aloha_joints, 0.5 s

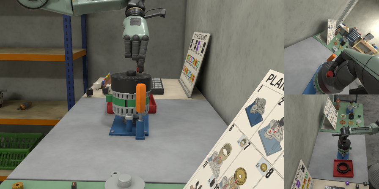R joints 5 34 64 -36 -110 105, 641 -169 196, 1 0 -100, -47 -88 0, 10, tips 16 35 148, 21 76 150, 8 52 79, -13 50 71. Torso joints 817. Base. Camera 237 -950 323, 45 86 -25, 89 -46 2
[0.086, 0.594, 1.115, -0.626, -1.919, 1.825, 0.08, 0.016, 0.035, 0.148, 0.021, 0.076, 0.150, 0.008, 0.052, 0.079, -0.013, 0.050, 0.071, 0.817, 0.000, 0.000, 0.000]

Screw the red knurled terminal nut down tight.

[0.081, 0.498, 1.284, -0.659, -1.822, 1.556, 0.13, 0.019, 0.032, 0.148, 0.021, 0.080, 0.150, 0.008, 0.052, 0.081, -0.013, 0.050, 0.073, 0.817, 0.000, 0.000, 0.000]
